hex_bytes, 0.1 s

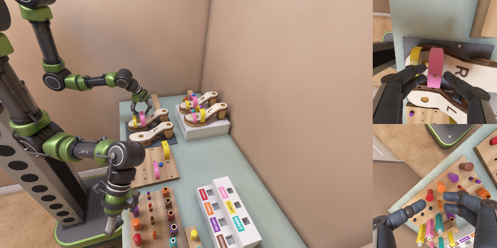R -163 591 236, 0 100 0, 32 0 95, 28, tips 0 -24 129, 12 22 130, -12 22 131. L -233 630 835, -4 100 0, 96 4 29, 33, tips 0 25 145, 12 -25 147, -12 -24 147. Base. Camera 1539, 3 64 77, 100 -5 0

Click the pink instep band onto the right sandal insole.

800800800800800800C628008008008008008008008008008027F97D47CE7F1800BB980080E80D800800800800800800800800800
